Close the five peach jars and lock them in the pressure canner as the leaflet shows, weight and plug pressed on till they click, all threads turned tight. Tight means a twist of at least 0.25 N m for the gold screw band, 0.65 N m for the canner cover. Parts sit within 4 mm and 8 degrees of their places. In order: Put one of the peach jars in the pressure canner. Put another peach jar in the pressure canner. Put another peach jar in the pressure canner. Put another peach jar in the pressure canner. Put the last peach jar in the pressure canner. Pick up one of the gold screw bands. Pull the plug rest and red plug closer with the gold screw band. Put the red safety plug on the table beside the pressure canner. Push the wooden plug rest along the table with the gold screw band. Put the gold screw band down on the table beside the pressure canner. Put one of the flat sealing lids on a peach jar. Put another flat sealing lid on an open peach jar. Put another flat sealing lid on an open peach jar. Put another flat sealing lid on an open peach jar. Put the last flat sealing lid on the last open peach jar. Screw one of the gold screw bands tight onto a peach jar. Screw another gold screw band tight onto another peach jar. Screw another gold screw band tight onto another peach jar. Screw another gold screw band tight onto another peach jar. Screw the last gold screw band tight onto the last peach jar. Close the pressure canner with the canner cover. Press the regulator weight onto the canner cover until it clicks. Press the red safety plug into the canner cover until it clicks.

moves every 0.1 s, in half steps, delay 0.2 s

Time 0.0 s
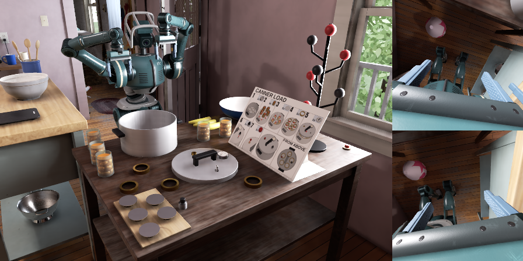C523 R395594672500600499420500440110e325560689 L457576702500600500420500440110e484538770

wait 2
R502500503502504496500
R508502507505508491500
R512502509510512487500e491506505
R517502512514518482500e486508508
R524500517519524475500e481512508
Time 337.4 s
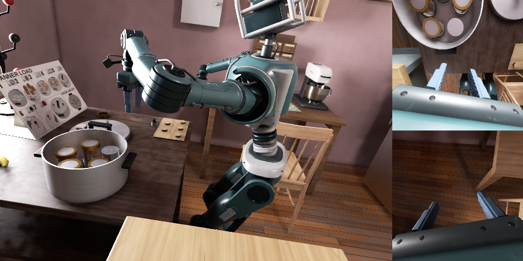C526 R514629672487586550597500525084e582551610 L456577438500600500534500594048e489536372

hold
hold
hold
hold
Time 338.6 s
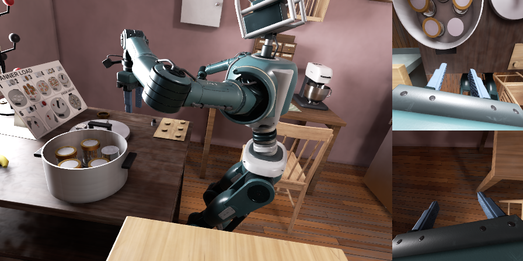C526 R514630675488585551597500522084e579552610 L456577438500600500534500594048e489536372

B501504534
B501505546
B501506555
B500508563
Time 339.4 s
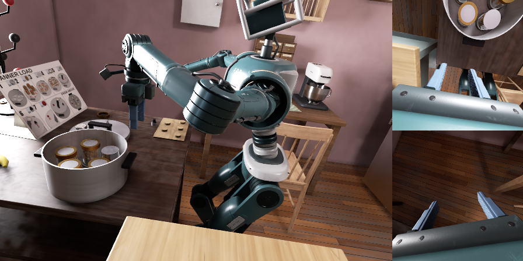C526 R467630650476585547589500545084e545552604 L467577407500600500510500599048e515536350

R500500500 B501509579
B500509576
B500509572
B500508566
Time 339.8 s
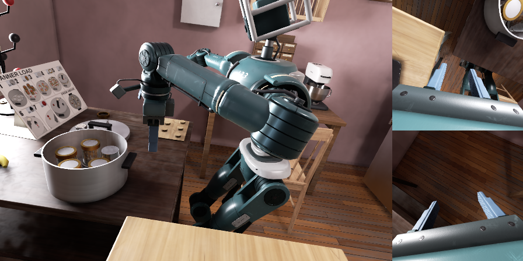C526 R427630617466585540576500565084e514552589 L484577380500600500486500599048e544536336

B501507558
B501506549
B501504538
B500503527
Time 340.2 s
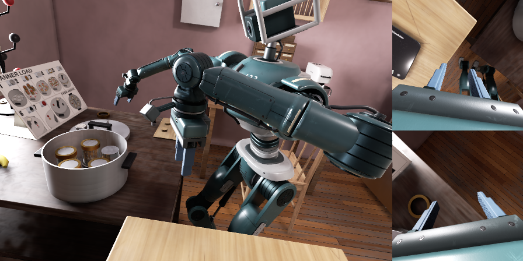C526 R401630582459585533562500578084e491552572 L504577361500600500467500594048e571536330

B500502515
hold
hold
hold
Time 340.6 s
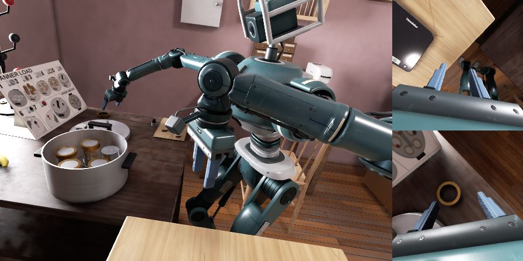C526 R391630565456585529555500584084e483552563 L513577354500600500459500591048e583536329

hold
hold
R493500488500498500500
R487500476
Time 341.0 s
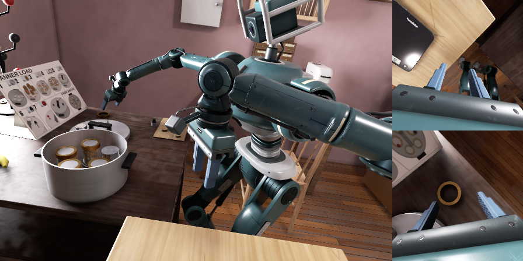C526 R392630565456585529555500584084e483552563 L513577354500600500459500591048e582536329

R487498472500496500500
R487498476
R493500486
hold
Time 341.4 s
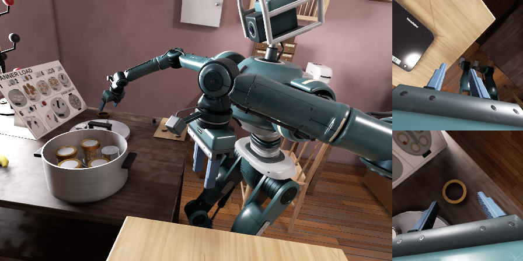C526 R389630561455585528553500585084e481552561 L513577354500600500459500591048e583536328

hold
hold
R487522509
R475544518
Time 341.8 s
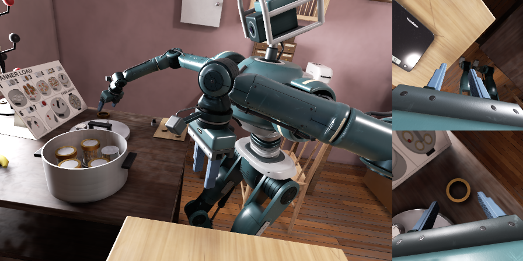C526 R389630559455585528553500585084e480553560 L513577354500600500459500591048e583536328

R470556519
R473552518
R482536512
R490520508
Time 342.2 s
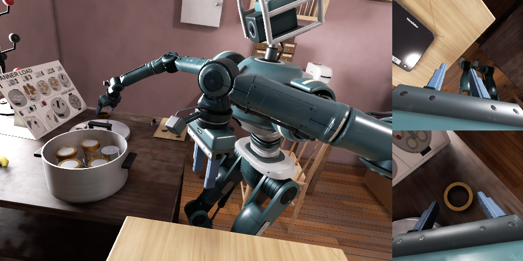C526 R384639562456585528553500585084e476557555 L513577354500600500459500591048e583536328

hold
hold
hold
R500500500502500500473
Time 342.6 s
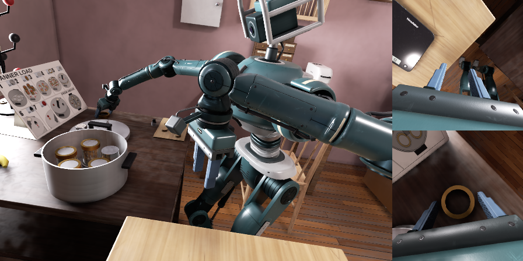C526 R382643564455585528553500585084e473562550 L513577354500600500459500591048e583536328

hold
hold
hold
hold
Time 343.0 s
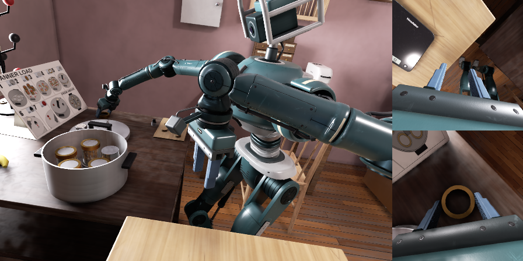C526 R382643564455585529553499585068e473562550 L513577354500600500459500591048e583536328

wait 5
R500500502
hold
hold
hold
R500486500
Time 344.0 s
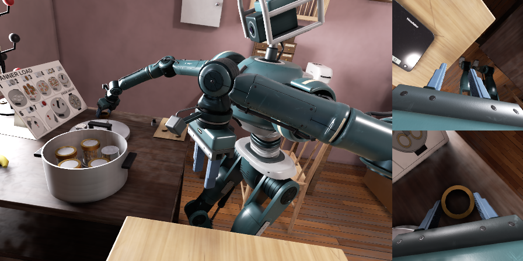C526 R382643564455585529553500585067e473562550 L513577354500600500459500591048e583536328

R500472500
R500450500
R503436495e514458524
R519424476
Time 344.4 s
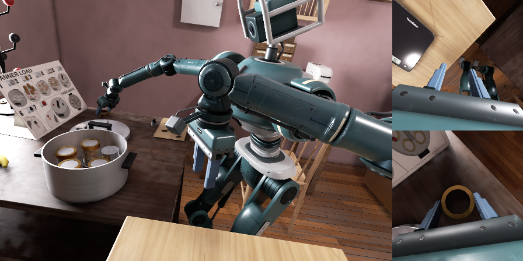C526 R382639564455585529553499585067e474560551 L513577354500600500459500591048e583536328

R535426451
R554450427
R564480409
R571496400
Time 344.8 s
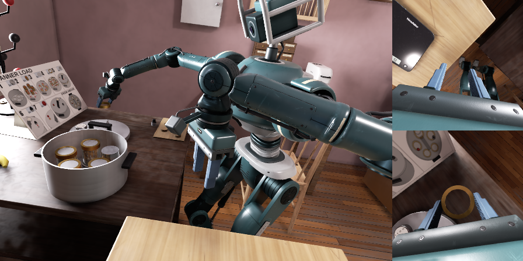C526 R387624557455585529553500585067e478551558 L513577354500600500459500591048e583536328

R571498398e507492506
R573498401e499490498
R573498401e490494489
R571498400e486494484
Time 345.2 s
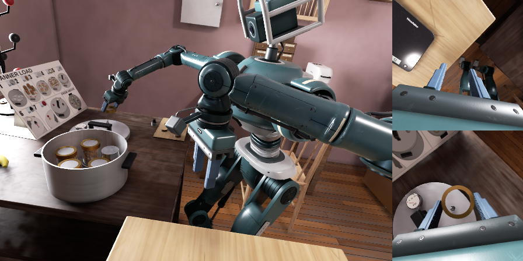C526 R401622536454584528553500585067e482549563 L513577354500600500459500591048e583536328

R571498398e478492474
R571498400e470494464
R571498400e465492452
R571498400e461490443
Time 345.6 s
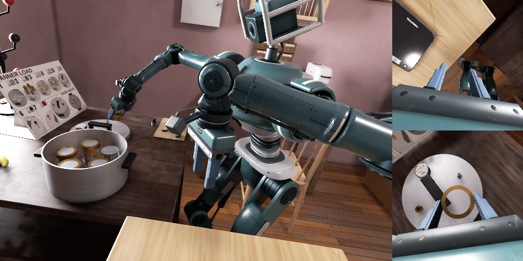C526 R417621515455584528553500585067e479547559 L513577354500600500459500591048e583536329

R570498402e460494436
R570500402e460498424
R569510406e461502418
R558538420
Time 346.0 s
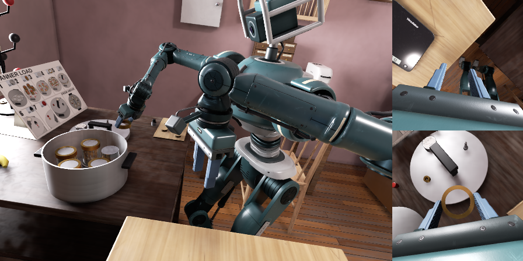C526 R431621493455585528553500585067e471546548 L513577354500600500459500591048e583536329

R542566439500500500500
R523574467
R509564488
R502554499
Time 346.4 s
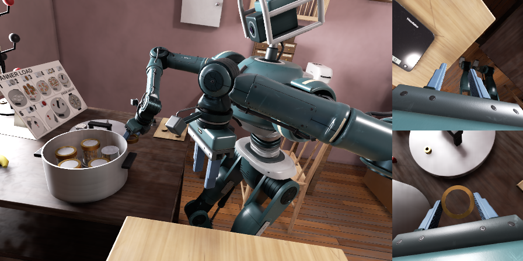C526 R443631477455585529553500585067e464550531 L513577354500600500459500591048e583536328

R500544500e499522489
R500534500e499514489
R500526502e499508489
R500514500e499504496
